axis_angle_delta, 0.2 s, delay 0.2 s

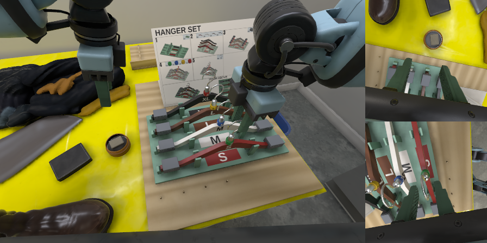R 434 -151 222, -1 0 -100, -98 -18 1, 28. L 479 160 285, -4 22 -98, 98 20 0, 48. Base. Head -2 52. Camera 196 -2 535, 61 -2 -79, -4 -100 0

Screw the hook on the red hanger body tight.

right position: -2.9 -4.6 5.8; rotation: 0.06 0.66 0.75 0.7; gripper: 4.0
left position: 0.0 0.0 0.0
